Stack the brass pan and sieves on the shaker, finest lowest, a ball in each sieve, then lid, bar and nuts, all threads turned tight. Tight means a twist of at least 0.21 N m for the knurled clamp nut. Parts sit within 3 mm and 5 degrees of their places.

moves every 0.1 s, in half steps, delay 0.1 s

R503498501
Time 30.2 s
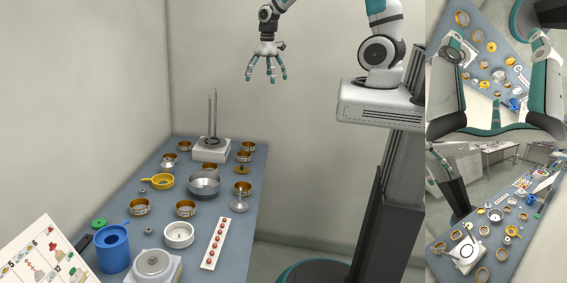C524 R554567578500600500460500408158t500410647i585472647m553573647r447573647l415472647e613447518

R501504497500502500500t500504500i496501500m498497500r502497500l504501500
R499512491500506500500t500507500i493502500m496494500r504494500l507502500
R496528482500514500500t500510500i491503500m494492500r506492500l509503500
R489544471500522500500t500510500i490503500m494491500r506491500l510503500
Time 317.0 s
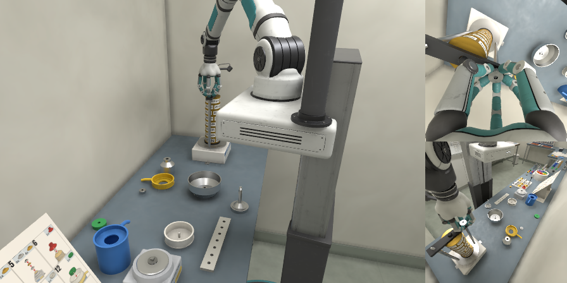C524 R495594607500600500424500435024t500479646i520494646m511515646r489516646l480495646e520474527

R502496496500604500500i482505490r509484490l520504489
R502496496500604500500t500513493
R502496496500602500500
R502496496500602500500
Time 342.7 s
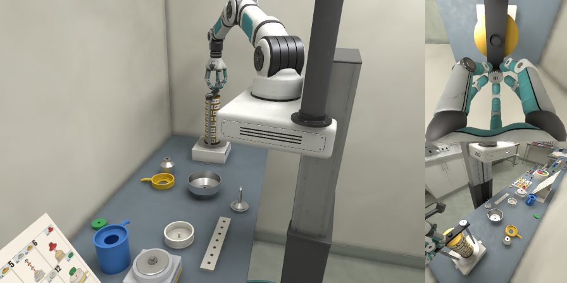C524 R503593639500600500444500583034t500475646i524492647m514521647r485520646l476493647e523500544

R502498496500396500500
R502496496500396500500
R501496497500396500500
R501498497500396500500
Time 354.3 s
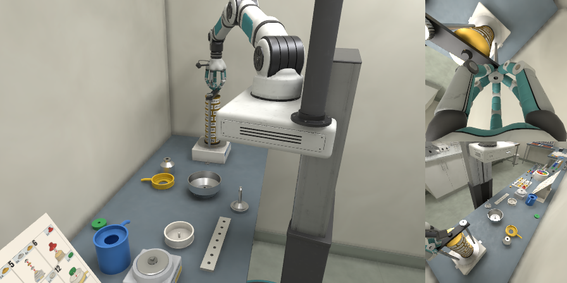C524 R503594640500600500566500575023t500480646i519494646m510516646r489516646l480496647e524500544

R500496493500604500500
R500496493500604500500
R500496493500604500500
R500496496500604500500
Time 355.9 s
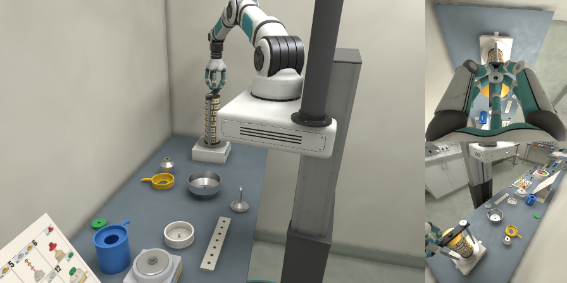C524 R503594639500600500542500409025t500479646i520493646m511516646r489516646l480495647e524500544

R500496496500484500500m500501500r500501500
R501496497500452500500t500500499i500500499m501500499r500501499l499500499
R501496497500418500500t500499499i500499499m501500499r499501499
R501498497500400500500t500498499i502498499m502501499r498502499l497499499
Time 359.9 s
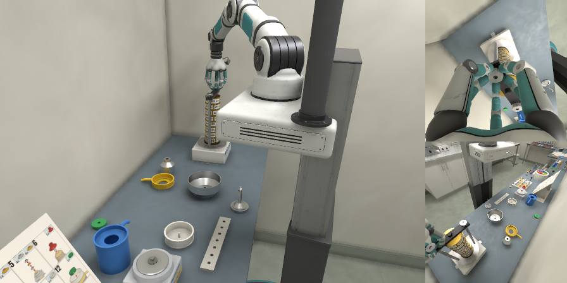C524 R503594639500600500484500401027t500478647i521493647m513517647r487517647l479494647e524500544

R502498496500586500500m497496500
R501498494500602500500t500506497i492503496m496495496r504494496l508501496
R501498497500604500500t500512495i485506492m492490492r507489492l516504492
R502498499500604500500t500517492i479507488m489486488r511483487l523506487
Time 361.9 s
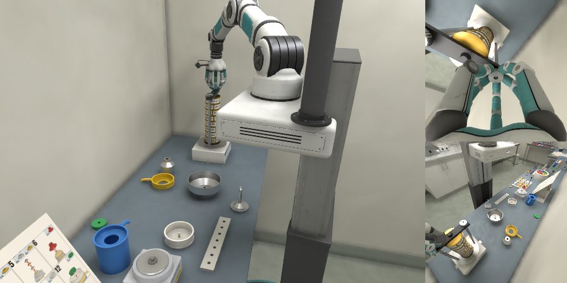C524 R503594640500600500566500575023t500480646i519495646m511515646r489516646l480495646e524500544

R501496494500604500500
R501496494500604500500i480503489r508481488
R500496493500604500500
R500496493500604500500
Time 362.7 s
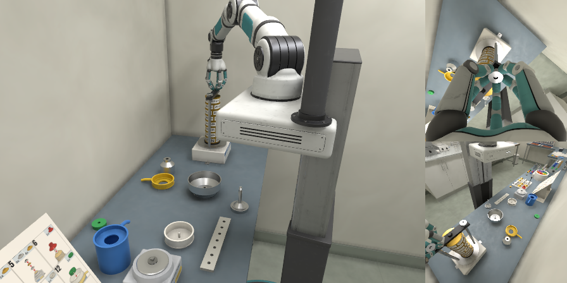C524 R503594639500600500576500435023t500480646i519494646m511515646r489516646l480494646e524500544

R500496496500578500500
R500496496500536500500i481502489m488487490r507480488
hold
hold
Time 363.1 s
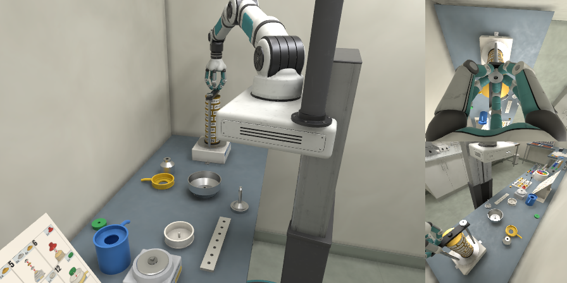C524 R503594639500600500540500408023t500479646i519494646m511515646r489516646l480494646e524500544

R500496496500496500500t500510495i486502493m492490493r506486492l515504492
R500496496500492500500t500503499i496500498m498497498r502496498l504501498
R500494496500490500500t500499500i501500500m501500500r500501500l499500500
R500496496500484500500m501501500
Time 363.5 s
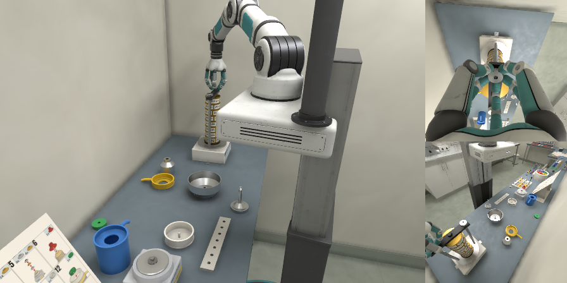C524 R503594639500600500543500410025t500479647i520494647m511516646r488516646l480493647e524500544

R500496496500452500500t500499500r499501500
R501496497500416500500i500499500l499500500
R501496497500398500500t500497499i501498499m501502499r498502499l497499499
R501498497500396500500i501498499m502502499r498502500l497499500
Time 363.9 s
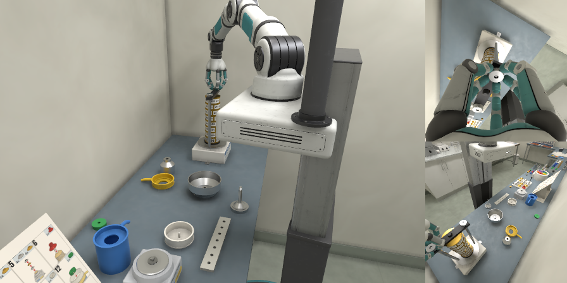C524 R503594639500600500578500437028t500477647i522494647m513518647r488518647l479493647e523500544

R502498496500396500500i501498499r499502500
R502498496500396500500t500500501
R502498496500394500500t500501500
R501498497500394500500i501500500r499501500
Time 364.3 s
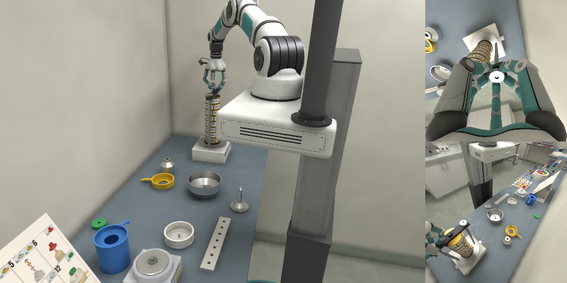C524 R503594639500600500598500520033t500475647i523492646m514520646r486519646l476493647e523500544

R501496497500396500500m500500501
R501496497500396500500t500499500
R502498496500396500500m501501501
R502498496500396500500
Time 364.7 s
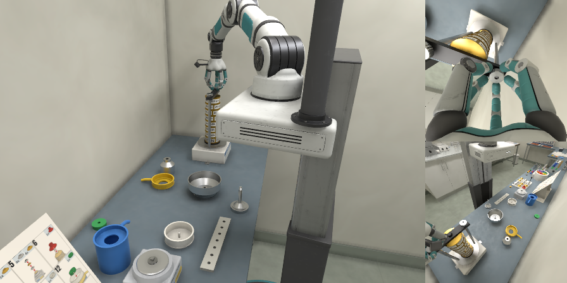C524 R503594639500600500556500583034t500475646i524492646m514520646r486520646l476493647e523500544

R502496496500396500500
R501496497500394500500
R501498497500394500500
R501498497500396500500
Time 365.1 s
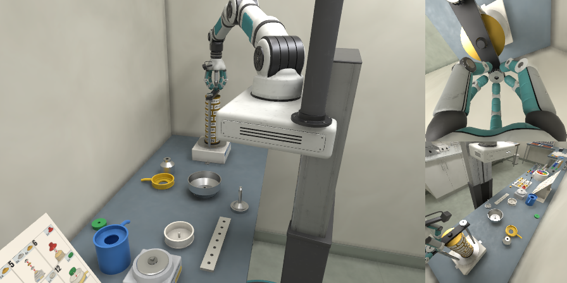C524 R503594639500600500491500600035t500475646i524492646m515521647r486520646l476493647e524500544

R501498497500396500500
R502498496500396500500
R502498496500396500500
R501496497500396500500
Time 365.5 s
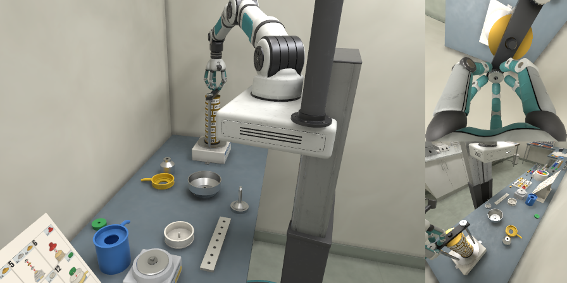C524 R503594639500600500424500565035t500475646i524492646m515521647r486520646l476493647e524500544

R501496497500396500500
R501498497500394500500
R502498496500394500500
R502498496502396499500
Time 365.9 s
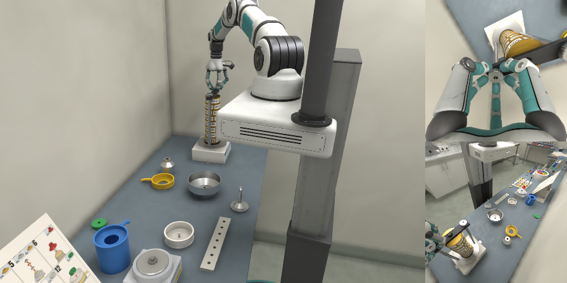C524 R503594639500600500400500492035t500475646i524492646m515521647r486520646l476493647e524501544

R501496497502396499500
R500496496500396500500
R501498497500396500500
R502498496500396500500
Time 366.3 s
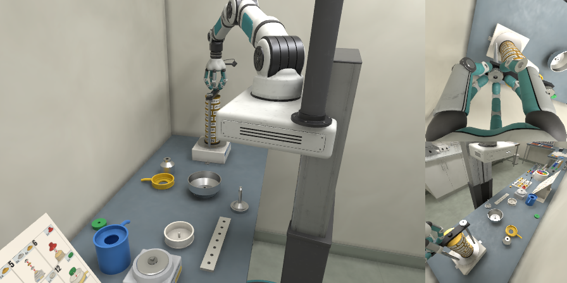C524 R503594639500600500442500418035t500475646i524492646m515521647r486520646l476493647e523500544

R502498496500396500500
R501496497500422500500
R501496497501464502500
hold
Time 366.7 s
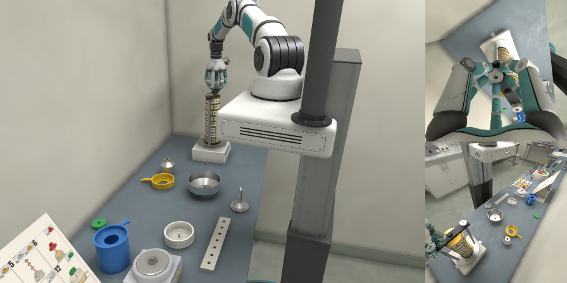C524 R503594639500600500493500400035t500475646i524492646m515521647r486520646l476493647e523500544

R502498496500500500500
hold
hold
R501498497500502500500t500503500i497501500m498497500r502497500l504501500
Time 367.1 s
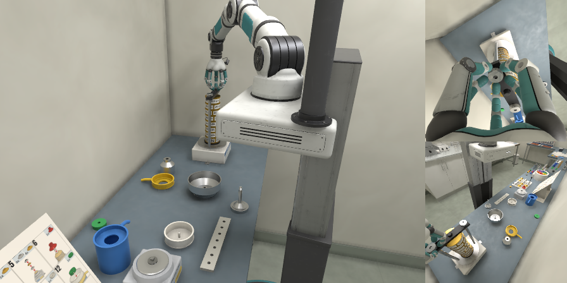C524 R503594639500600500494500400035t500475646i524492646m515521647r486520646l476493647e524500544

R501498497500506500500t500504500i496501500m497496500r502496500l505501500
R502498496500510500500t500504500m497496500r502496500
R502498496500516500500t500504500i496501500m497496500r503496500l505502500
R502498496500540500500t500499500i496501500m497496500r503496500l501500500
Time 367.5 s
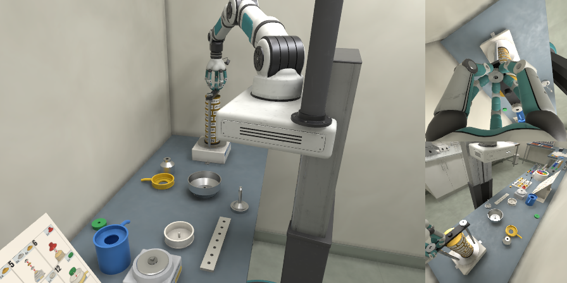C524 R503594639500600500488500401028t500477647i521493646m513517647r487517647l479493647e523501544

R502498496500574500500t500501500i500501500m499499500r501499500l502500499
R502500496500596500500t500506497i493503496m495493495r505493495l510502495
R501500497500604500500t500513494i486505492m491488491r509487491l517505491
R502498496500604500500t500515492i482506489m488485488r512483488l522506487
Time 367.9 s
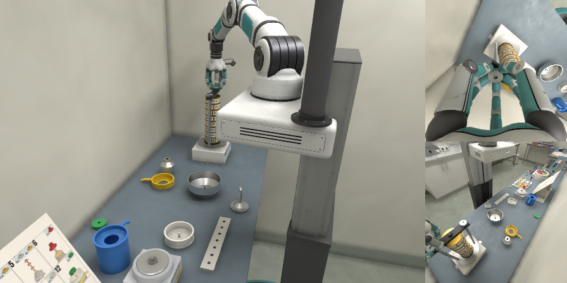C524 R503594639500600500437500423025t500478647i519493646m512515647r488516647l480494647e524501544

R502498496500604500500r511484489l521505488
R502496496500604500500m487486490l521504488
R502496496500604500500l521503488
R502496496500604500500m487487490r510483489
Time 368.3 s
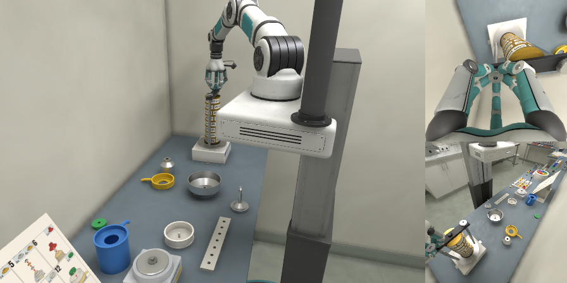C524 R503594639500600500400500499024t500479646i518494645m512515646r489516646l480495647e524501544

R502496496500604500500
R502496496500606500500
R504496495500606500500
R504496495500602500500l521502489
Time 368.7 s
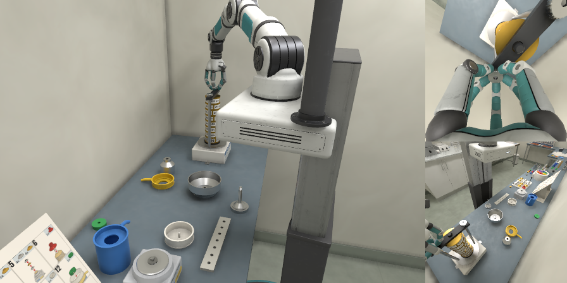C524 R503595640500600500428500570024t500479646i518494645m512515646r489516646l480495646e524500544

R504496495499584498500
R503496493499564498500
R503496493500556500500
R503496493500554500500m486487489l521502488
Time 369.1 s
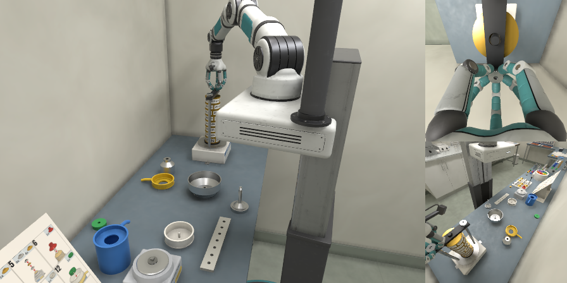C524 R503595640501600500469500595024t500479646i519494645m512515646r488516646l481495646e523501544

R503496493498554501500
R503496493498554501500
R503496493500554500500
R503496493500554500500
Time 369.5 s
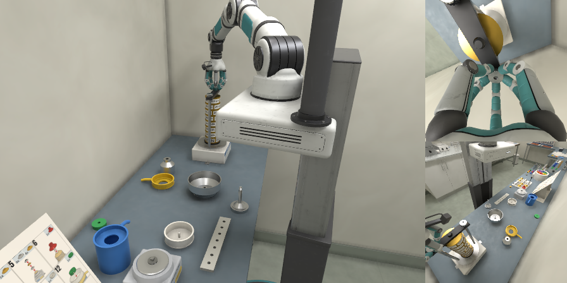C524 R503595640500600500514500599024t500479646i519495645m512516646r488516646l481494646e524501544

R503496493500554500500
R503496493500554500500
R501496494500554500500
R501496494500554500500
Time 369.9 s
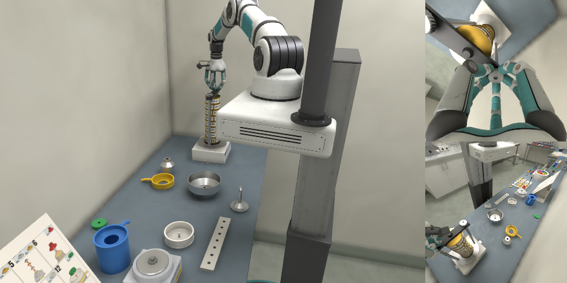C524 R503595640500600500552500585024t500479646i519494645m512515646r489516646l481495646e524501544

R501496494500554500500
R501496494500556500500
R501496494498556501500i484506491m484488490r508482489l522500489
R501496494498552501500
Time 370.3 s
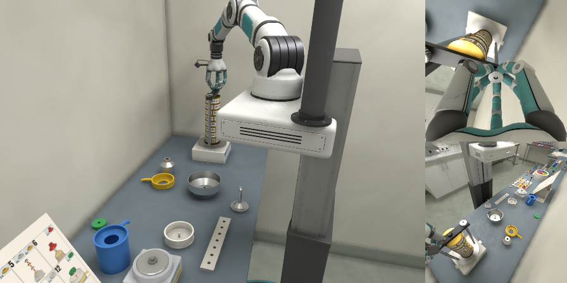C524 R503595640500600500582500558023t500479646i518491646m513514646r491517646l481496646e524501544

R500496493500538500500i484509490m483489489r506481489l522497488
R499496494500526500500i484511490r504481490l522496489
R500496496500520500500i484513490r503481490l521495489
R500496496500520500500
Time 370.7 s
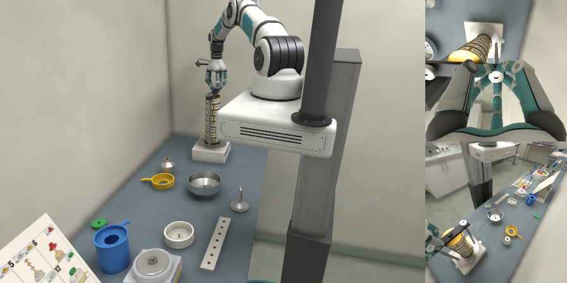C524 R503595639500600499592500540023t500479646i519490646m512515646r492516645l481497646e524501544

R501498497500500500500i484514490r502481490l522494489
hold
hold
Ri484514489m487487490r503481490l522493488
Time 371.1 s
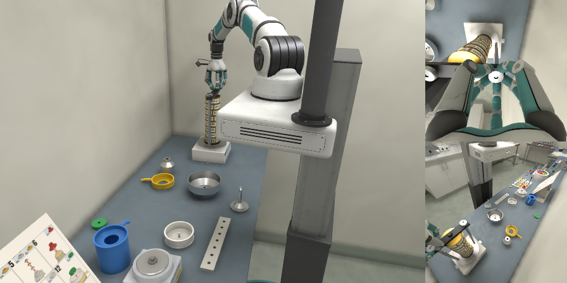C524 R503595639500600499592500539023t500479646i519491646m511516646r491515645l481496646e524501544

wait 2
R500498496500508500500i485515489r503481490l522493488
R500496496500520500500
R500496496500526500500
R501498497500528500500
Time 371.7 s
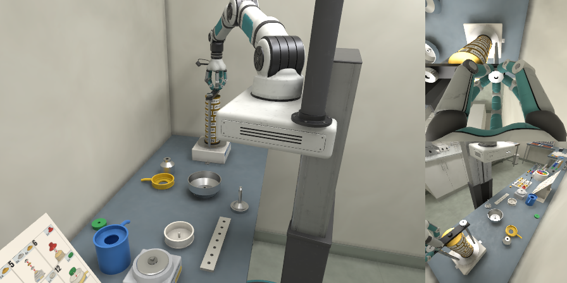C524 R503595639500600499594500534023t500479646i519491646m511516646r490515646l481495646e524501544

R501498497500528500500i485517489m487487490r502481490
R501496497500528500500
R501498497500520500500
Rm486486489r502479489l517505490
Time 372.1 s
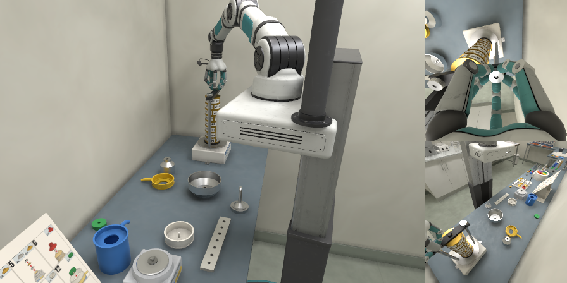C524 R503595639500600499599500515023t500480646i519491646m512515646r490516646l484488646e524502544

R502498496500506500500l514511492
Ri484506491r503479489l511515493
Ri484504491l511516492
Rt500512494i485503492m488487491r506482490l512513492
